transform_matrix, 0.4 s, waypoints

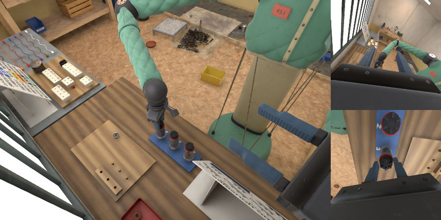R 674 -261 146, 0 0 -100, 96 27 0, 41. L 839 93 637, -18 -98 -10, -95 15 26, 60. Base. Camera 1029 100 888, -45 -41 -79, -62 78 -5
right matrix: -0.272 0.962 -0.001 0.674 0.962 0.272 -0.001 -0.261 -0.001 -0.001 -1.000 0.146; gripper: 0.041
left matrix: 0.242 -0.953 -0.182 0.839 -0.141 0.151 -0.978 0.093 0.960 0.263 -0.098 0.637; gripper: 0.060
base: 0.000 0.000 0.000

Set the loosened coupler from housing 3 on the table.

right matrix: 0.072 0.997 -0.001 0.674 0.997 -0.072 -0.002 -0.261 -0.002 -0.001 -1.000 0.147; gripper: 0.001
